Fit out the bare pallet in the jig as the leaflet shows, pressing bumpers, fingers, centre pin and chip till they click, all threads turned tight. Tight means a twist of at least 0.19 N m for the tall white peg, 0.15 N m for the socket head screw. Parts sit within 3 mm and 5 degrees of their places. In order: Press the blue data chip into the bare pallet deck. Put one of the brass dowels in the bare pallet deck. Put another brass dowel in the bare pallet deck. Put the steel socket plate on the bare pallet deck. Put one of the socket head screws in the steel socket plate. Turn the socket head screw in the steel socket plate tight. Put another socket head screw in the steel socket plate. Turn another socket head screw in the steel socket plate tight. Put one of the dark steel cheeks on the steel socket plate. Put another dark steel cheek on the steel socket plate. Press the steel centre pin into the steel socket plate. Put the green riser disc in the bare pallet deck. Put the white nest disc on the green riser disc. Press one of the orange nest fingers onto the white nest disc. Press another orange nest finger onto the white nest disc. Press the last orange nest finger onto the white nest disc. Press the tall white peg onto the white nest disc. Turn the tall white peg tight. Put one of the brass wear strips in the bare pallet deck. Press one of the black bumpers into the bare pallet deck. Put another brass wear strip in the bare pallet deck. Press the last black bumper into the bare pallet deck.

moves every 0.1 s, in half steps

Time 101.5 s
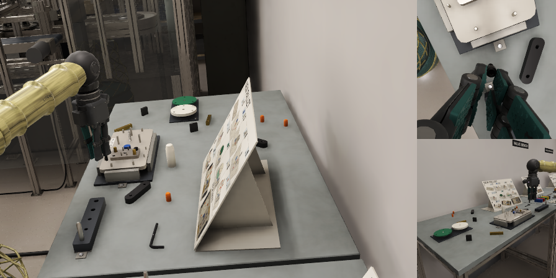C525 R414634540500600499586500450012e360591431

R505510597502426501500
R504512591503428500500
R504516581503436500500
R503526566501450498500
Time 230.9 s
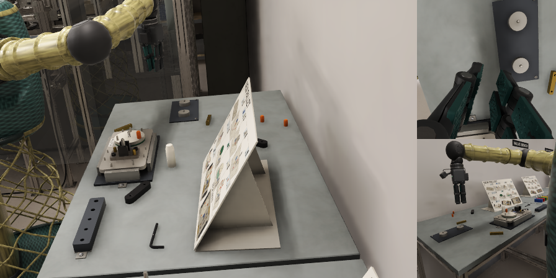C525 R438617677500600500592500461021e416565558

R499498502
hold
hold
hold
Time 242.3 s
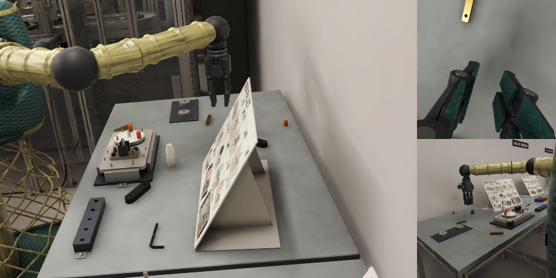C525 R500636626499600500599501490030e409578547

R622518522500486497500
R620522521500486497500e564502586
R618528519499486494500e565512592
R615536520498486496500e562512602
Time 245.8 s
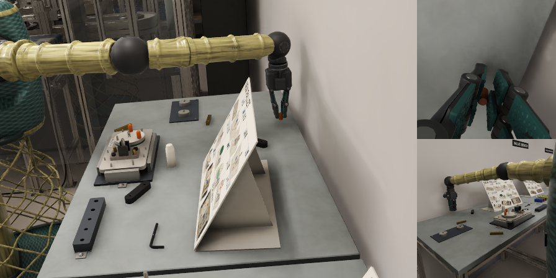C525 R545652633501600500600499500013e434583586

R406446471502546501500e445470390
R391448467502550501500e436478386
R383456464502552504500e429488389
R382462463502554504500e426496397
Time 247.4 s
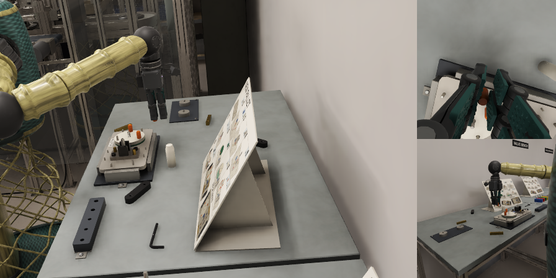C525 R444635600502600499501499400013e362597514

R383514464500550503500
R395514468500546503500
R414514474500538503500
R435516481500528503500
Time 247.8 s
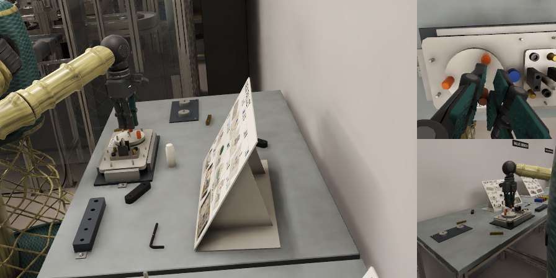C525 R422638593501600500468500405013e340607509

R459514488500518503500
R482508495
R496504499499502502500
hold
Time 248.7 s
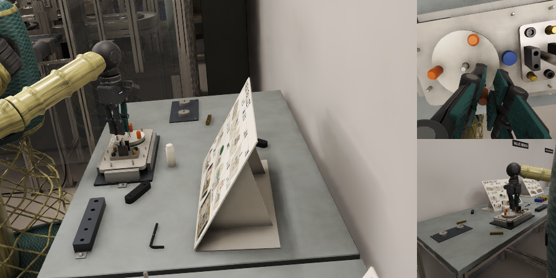C525 R417641592500600500461500408013e335609508

R499512502
R499516502
R500522500
R500524500
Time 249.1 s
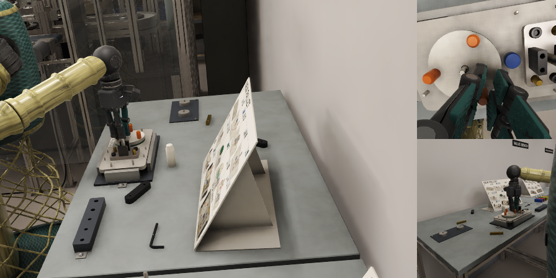C525 R417645592500600500461500408013e333610508

R499522502
R500518500
R500518500
hold
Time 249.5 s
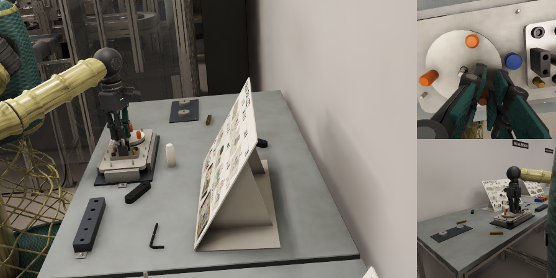C525 R417646592500600500461500408013e333609508

hold
R500506500
R500498500
R500496500
hold
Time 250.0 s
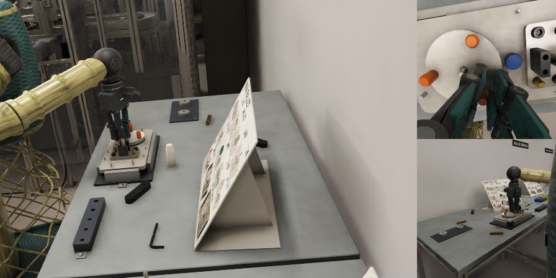C525 R417646592500600500461500408013e333610508

hold
R500494500500500500510
R500494500500500500508
hold
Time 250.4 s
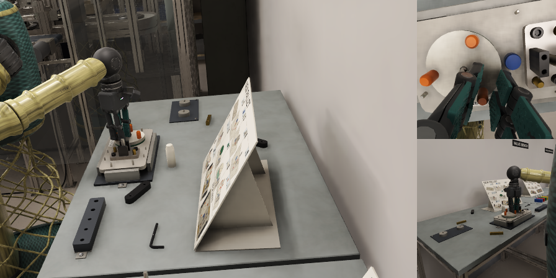C525 R417645592500600500461500408023e333610508

R499500502
R499492502
R499478502
R499468502
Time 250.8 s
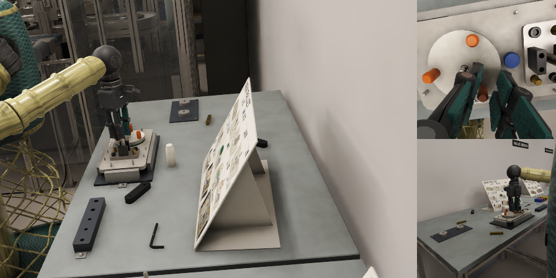C525 R417643592500600500461500408021e334610508

R499464502
R499474502
R502488501
hold
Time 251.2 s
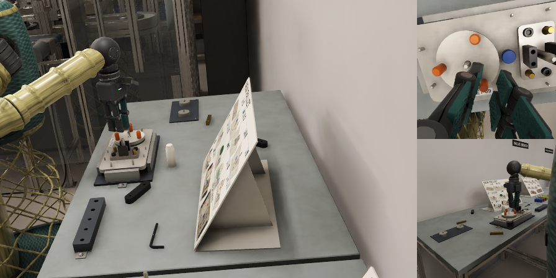C525 R417638592500600500461500408021e335609508

hold
hold
R519488491500472500521
R539480479500444500500
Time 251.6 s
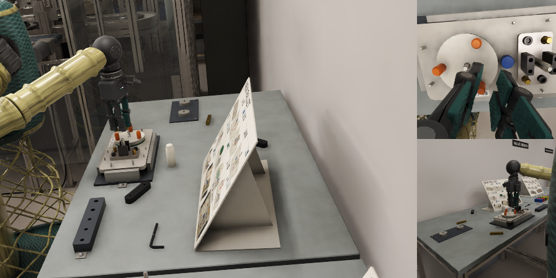C525 R420636590500600500474500403026e336609508

R551480472500430500500
R554486472498424499500
R557488471498422499500
R558492470498424499500
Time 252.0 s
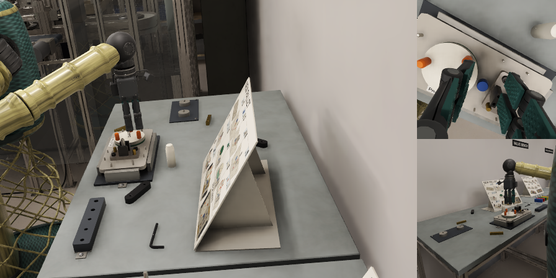C525 R430634585500600501523501403042e341606509

R558498470498424499500
R558502470498422499500
R558506470498422499500
R558510470500424497500
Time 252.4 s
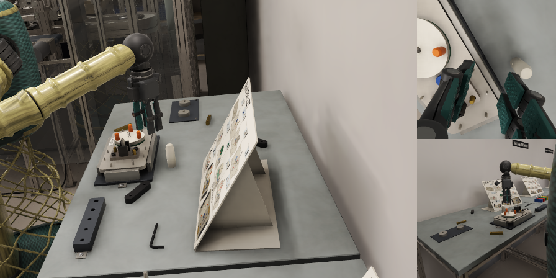C525 R445635577499600501578501437042e347603510

R555516470500424497500
R551522472498424499500
R545524478498432499500
R536524484500444497500
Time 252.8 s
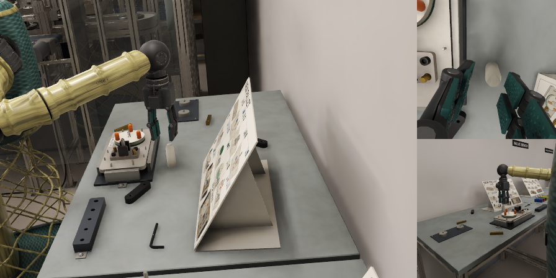C525 R456639571499600501599501485042e352601511

R519514491500468497500
R504504498498488499500
R497498505498498499500
hold
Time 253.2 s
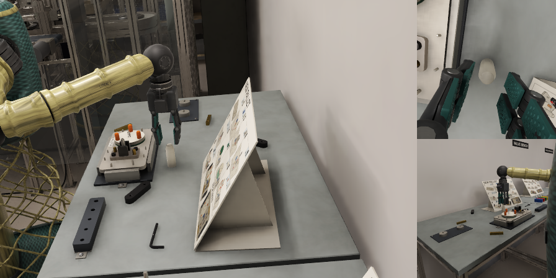C525 R457641570499600501600501495042e353601511

hold
hold
R497496508
R496496509
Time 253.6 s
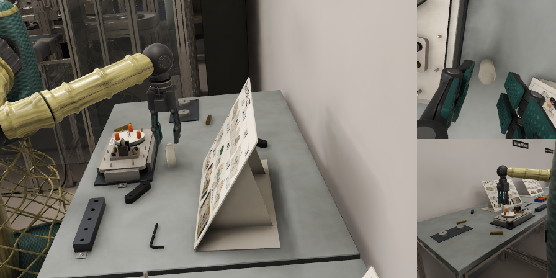C525 R457641570500600501600500495042e354600511

hold
R498498506
hold
hold
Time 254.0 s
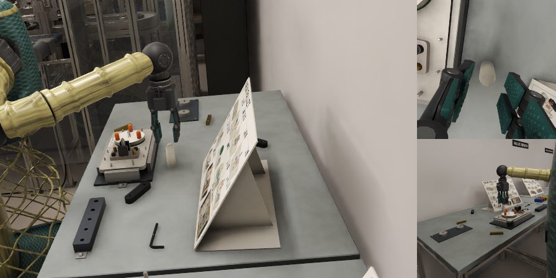C525 R457640571500600500600500495042e354600512

R500516500
R501530498
R501538498
R501540498
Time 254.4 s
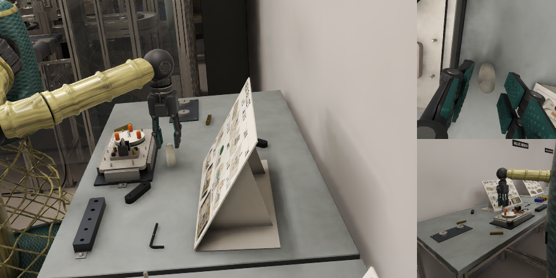C525 R457646571500600500600500494042e353601511

R501544498
R500544497498500499500
R500528497
hold
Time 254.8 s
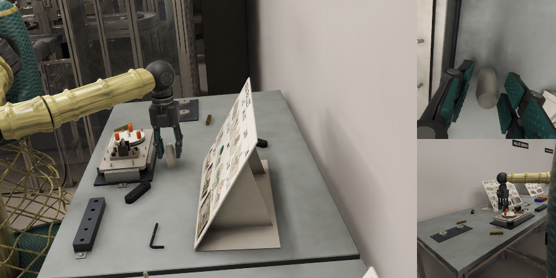C525 R457653571500600500600500494042e353601511

R500502500
R500500500
hold
hold
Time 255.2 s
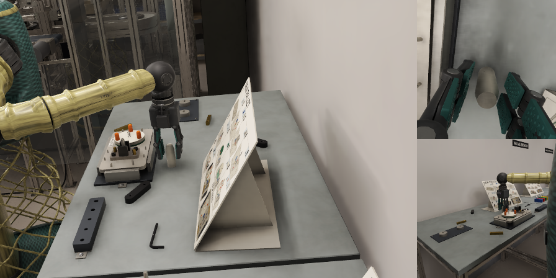C525 R457654571500600500600500494042e352601511

R500498500
R501500498
hold
hold
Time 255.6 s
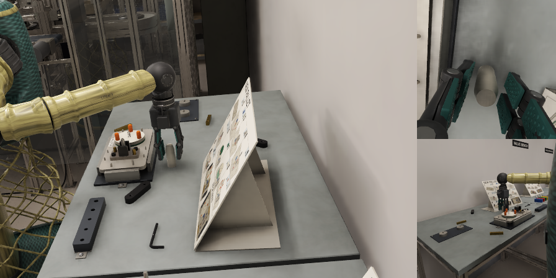C525 R457654570500600500600500494042e352601511

hold
R498498503500500500460
R498498503500500500460
R498498503500500500463
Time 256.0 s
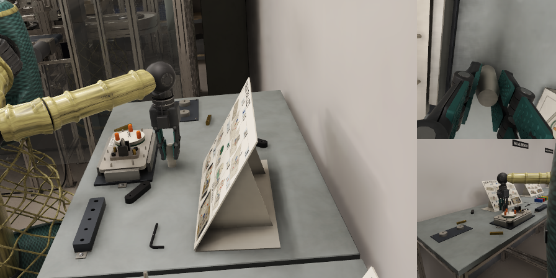C525 R457654570500600500600500494024e352601511

hold
R500496503
R500486503
R498472503500496500500
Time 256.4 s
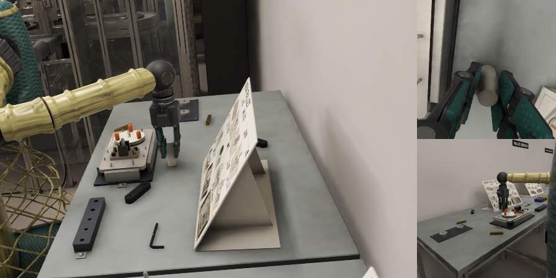C525 R458652570500600500600500495024e353601511

R491460509500476500500
R484450516500452500500
R478444521500436500500
R471444524500430500500
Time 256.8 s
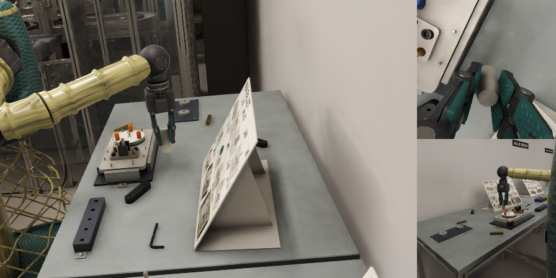C525 R454640573501600500595499532024e352601511

R465446529500428500500
R461450534499428502500
R459458537499428502500
R454466541499426502500
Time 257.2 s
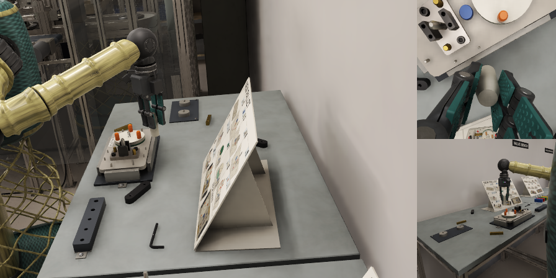C525 R446630580501600500564500577024e352601511

R449476542500426500500
R449486542500428500500
R449496542500428503500
R449504542500428503500
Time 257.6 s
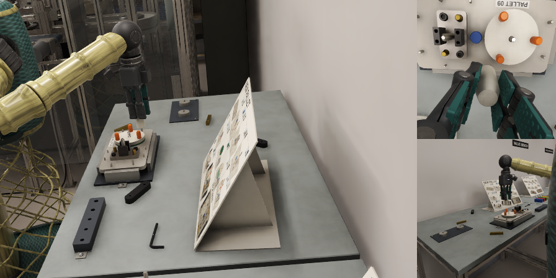C525 R434627590500600500514500599024e350603510

R450512540502428501500
R450520536502428501500
R458526529502438501500
R467526526500452500500
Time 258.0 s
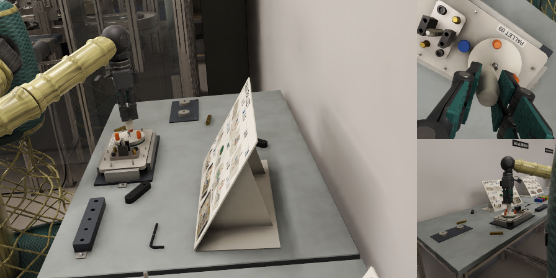C525 R424632597500600500466500594024e347605510

R482516519500472500500
R491506509
R498500503
hold
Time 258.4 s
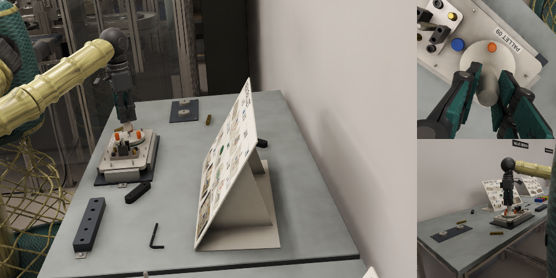C525 R422633599500600500458500591024e346605510

hold
hold
R499502504499500502500
R498506506
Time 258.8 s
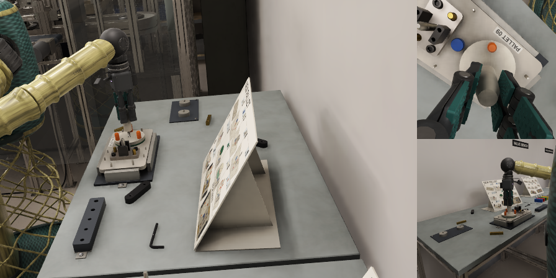C525 R422634599500600500458500591024e346605510

R499510504
R499510502
R499512502
R499512502
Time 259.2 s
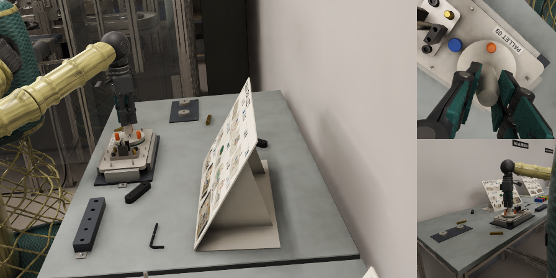C525 R422636599499600500458500591024e346605510

R500512500
R500512500
hold
R499504502
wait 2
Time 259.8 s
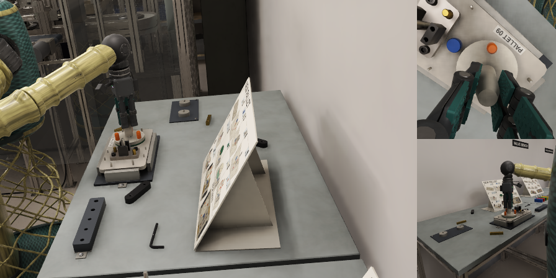C525 R423638599499600500458500591024e346605510

R499504502500542500500
R499504502500586500500
R499504502500602500500
R498504503500604500500
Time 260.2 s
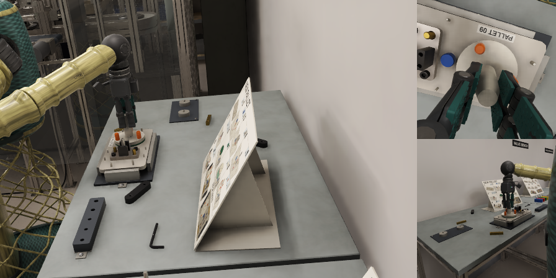C525 R423638599500600500507500600024e345605509

R499504504500604500500
R499504504500604500500
R498504506500606500500
R500504507502606501500
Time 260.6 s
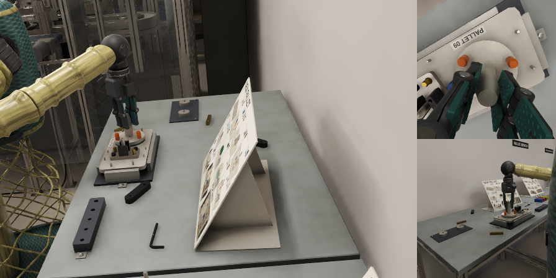C525 R422638598500600500575500566024e345605509

R500504507503604500500
R503504507501604498500
R503502507503606500500
R504502508501606498500
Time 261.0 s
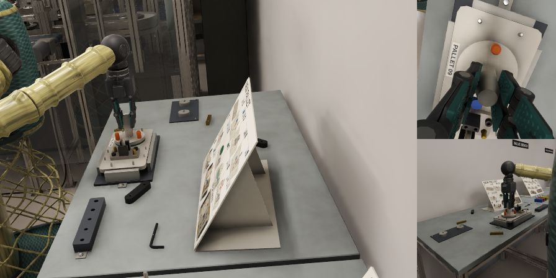C525 R422638598499600500600501494024e345605509

R504502508501604498500
R507502507501604498500
R507502507502604497500
R507502507502606497500
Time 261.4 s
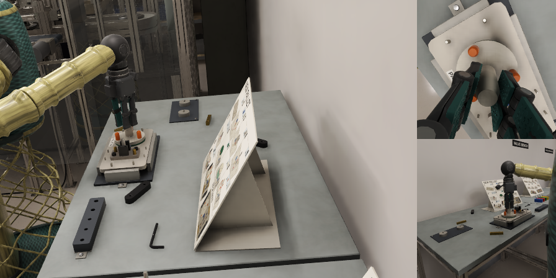C525 R421638598499600499574500433024e345605509

R508502506502606497500
R509502504502604497500
R509502504502604497500
R510502502501606496500
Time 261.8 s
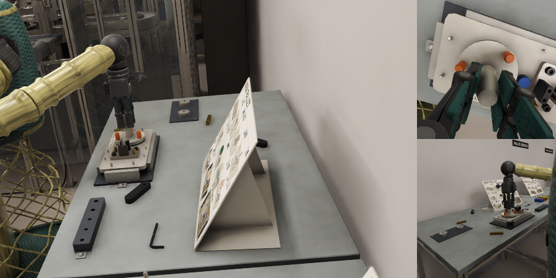C525 R421638599499600500496500400024e345605509

R510502502501606496500
R510502500501606496500
R510502500501604496500
R508502499500604497500
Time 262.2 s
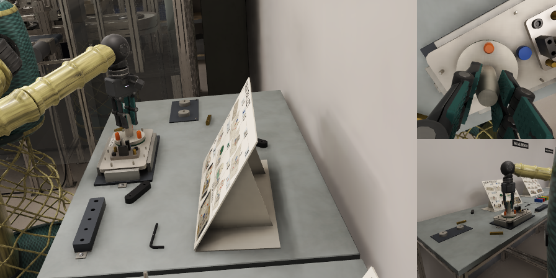C525 R421638600499600500427499432024e346604510

R508502499500606497500
R507502497500606497500
R505502496500606497500
R505502496500586497500
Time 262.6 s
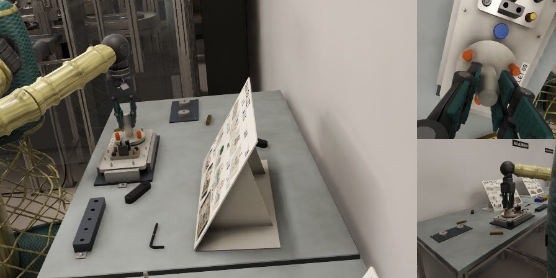C525 R422638600499600500400499503024e346604510

R503502495500544497500
hold
R502502497
hold
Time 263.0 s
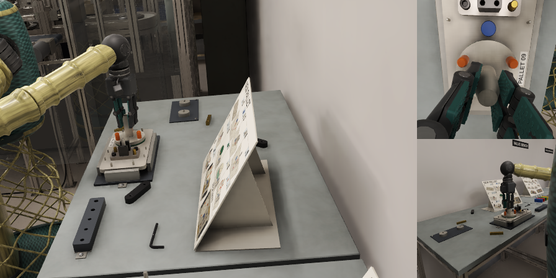C525 R422638600499600500402499522024e346604510

R502502497498482499510
R501502498498440499508
R500502500500408497500
R499500502500398497500
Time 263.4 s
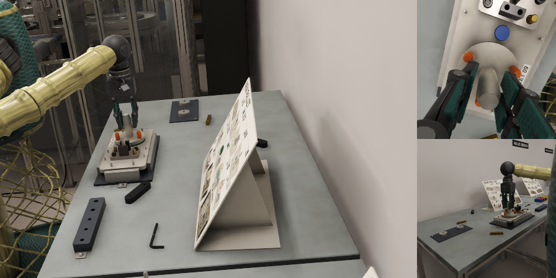C525 R422639599500600500401500483032e345604509

R498498503498398499500
R499498502498396499500
R500498500500396500500
R500500500500398500500
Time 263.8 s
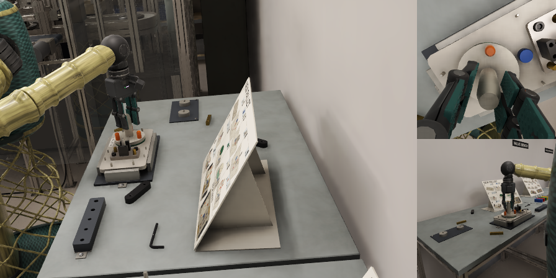C525 R422639599500600500442500419032e345605509

R499500502498398499500
R499498502498396499500
R500498500499396502500
R500500500499398502500
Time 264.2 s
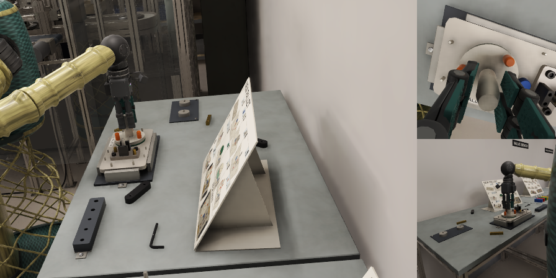C525 R422638599500600500506500400032e345605509

R500500503500398500500
R499498502498396499500
R499498502498396499500
R499498502500396500500
